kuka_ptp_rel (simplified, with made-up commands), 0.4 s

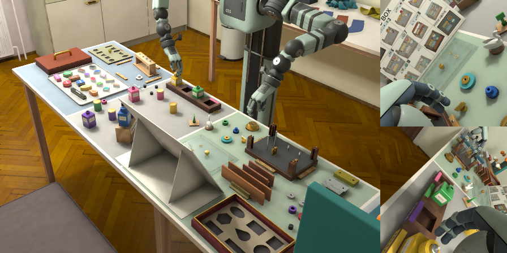R joints 120 15 19 110 -13 -6 -80, 435 -56 91, -1 0 -100, 20 98 0, 35, tips 12 15 104, 20 63 105, 5 63 105, -9 34 55. L joints 138 98 37 109 49 14 -84, 432 451 110, -1 0 -100, -100 1 1, 51, tips 12 -8 104, 20 -70 105, 6 -71 106, -8 -34 56. Torso joints 743. Base. Camera 1495 1325 942, -53 -64 -56, -77 64 0

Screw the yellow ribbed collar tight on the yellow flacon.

R: PTP_REL {A1 -4.63, A2 -9.95, A3 -3.67, A4 -19.02, A5 -8.42, A6 -34.57, A7 -25.09}
L: PTP_REL {A1 0.02, A2 0.11, A3 0.10, A4 0.12, A5 0.13, A6 0.09, A7 0.00}
L: GRIP(51.2)
